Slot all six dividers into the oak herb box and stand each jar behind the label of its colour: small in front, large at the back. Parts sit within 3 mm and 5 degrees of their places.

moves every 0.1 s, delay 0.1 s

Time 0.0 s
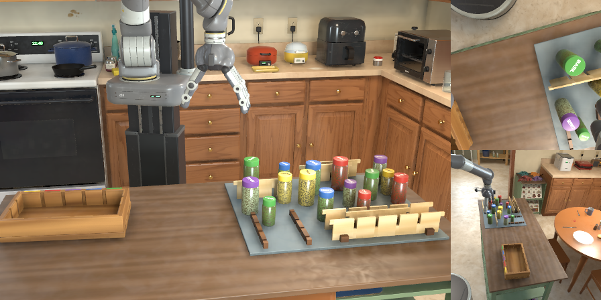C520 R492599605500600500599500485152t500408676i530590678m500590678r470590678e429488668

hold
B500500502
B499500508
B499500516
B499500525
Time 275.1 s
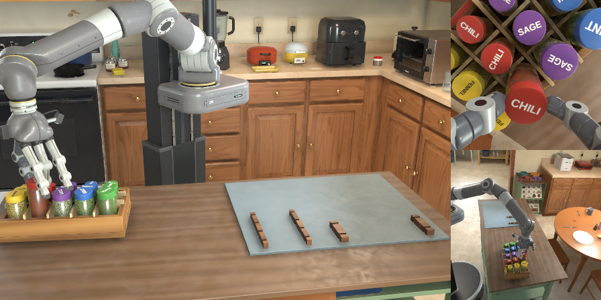C520 R381632535504600496577495436039t500468676i530598676m500530678r470595676e452535599

R500517500
R500511501
R501506501
R501502500
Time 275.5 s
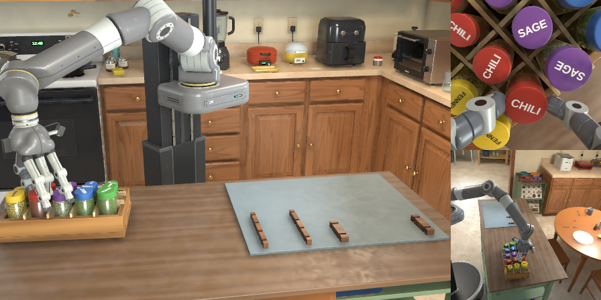C520 R381639536503600496577495436039t500468676i530598676m500530678r470595676e451539597

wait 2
R500500500t500508498m500488497
Rt500499500m500499500
Rt500498500m500501500
Rt500497500m500502500
Rt500497500m500503500
Rt500492500i500508496m500508500r500508496
Ri500516491m500508500r500519490
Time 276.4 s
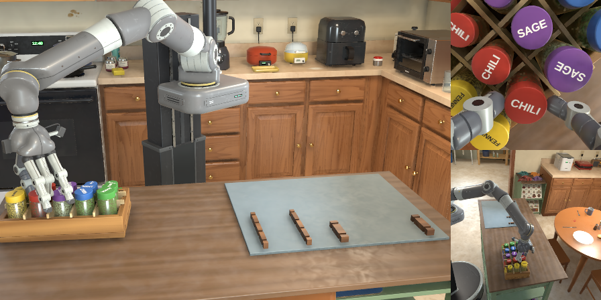C520 R381639535503600496577495436045t500464676i530598676m500533678r470595676e451539597

Ri500520487r500520488
Ri500516489r500516489
Ri500510492r500511491
Ri500508493r500509493
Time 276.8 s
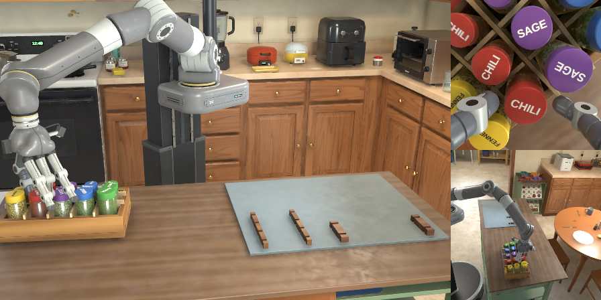C520 R381640535503600496577495436059t500458676i530616665m500540678r470615665e451539597

Rr500506495
R500494500i500503497
R500485500i500504496r500501499
R500471500r500501499
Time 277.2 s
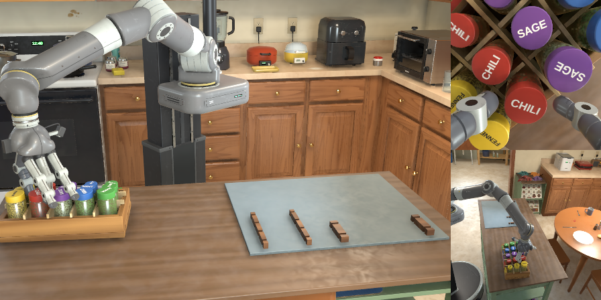C520 R381639535503600496577495436059t500458676i530621660m500540678r470623658e451538598

R501457501r500501499e503483507
R503449506i500503497e507477510
R507449514e511471513
R515455527e519462519
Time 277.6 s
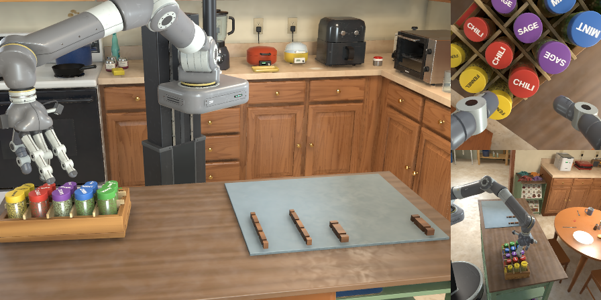C520 R381621536503600496577495436059t500458676i530621660m500540678r470624657e453530601

R523464542e529455526
R528475550i500503497e532455531
R528485551e528461531
R522493543e521471527
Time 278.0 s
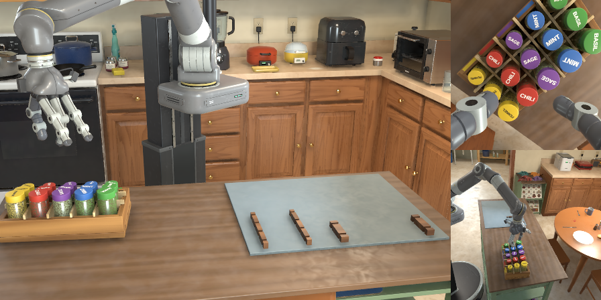C520 R390605553503600495577495436060t500458676i530620661m500540678r470625657e465511613

R516498530502500499500i500503497e513482519
R510501518e507491510
R504501507i500503497
Ri500507494
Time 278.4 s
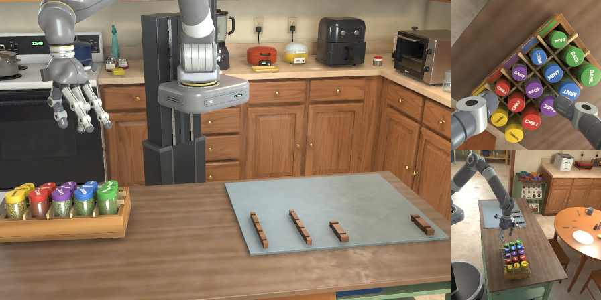C520 R398603567503600495577495436060t500458676i530618663m500541678r470625657e472501623

hold
Ri500508493
R500500501i500503497
hold
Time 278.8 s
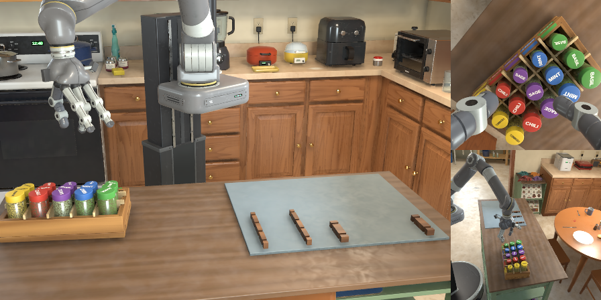C520 R398603567504600496577495436060t500458676i530624658m500541678r470625657e472501622

hold
hold
hold
hold
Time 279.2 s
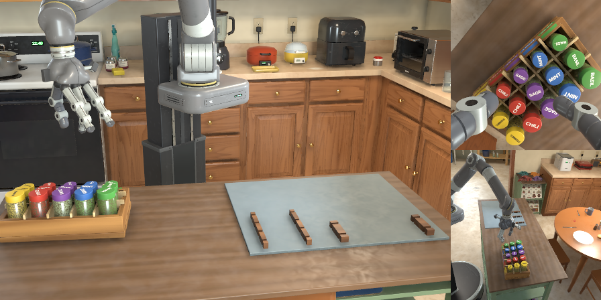C520 R398603567504600497577495436060t500458676i530625657m500541678r470625657e472501622

hold
hold
hold
hold
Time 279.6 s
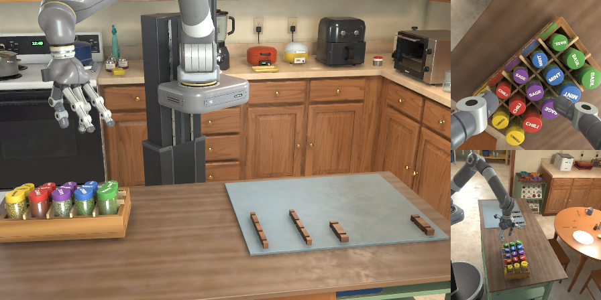C520 R398603567504600497577495436060t500458676i530625657m500541678r470625657e472501622

done
